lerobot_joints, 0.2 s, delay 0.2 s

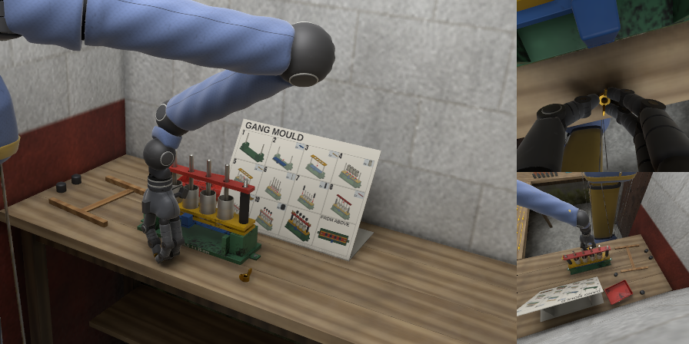R joints 81 44 -124 122 -58 -27 -96, 491 -239 22, 0 -2 -100, -19 -98 2, 9, tips 0 -17 176, 15 14 178, -15 14 178. Torso joints 881. Base. Camera -565 -1238 860, 76 52 -39, 58 -81 6
{"j1.pos": 80.6, "j2.pos": 44.0, "j3.pos": -124.3, "j4.pos": 122.3, "j5.pos": -58.5, "j6.pos": -27.1, "j7.pos": -95.8, "grip.pos": 6, "thumb_x.pos": 0.0, "thumb_y.pos": -17.1, "thumb_z.pos": 176.3, "index_x.pos": 15.2, "index_y.pos": 14.5, "index_z.pos": 177.8, "middle_x.pos": -15.2, "middle_y.pos": 13.9, "middle_z.pos": 177.6, "t1.pos": 881.3, "forward.pos": 0.0, "left.pos": 0.0, "turn_left.pos": 0.0}

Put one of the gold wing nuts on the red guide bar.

{"j1.pos": 81.9, "j2.pos": 43.8, "j3.pos": -124.7, "j4.pos": 123.2, "j5.pos": -59.1, "j6.pos": -26.6, "j7.pos": -94.6, "grip.pos": 0, "thumb_x.pos": 0.0, "thumb_y.pos": -8.8, "thumb_z.pos": 173.1, "index_x.pos": 15.2, "index_y.pos": 8.4, "index_z.pos": 175.6, "middle_x.pos": -15.2, "middle_y.pos": 8.0, "middle_z.pos": 175.8, "t1.pos": 879.9, "forward.pos": 0.0, "left.pos": 0.0, "turn_left.pos": 0.0}
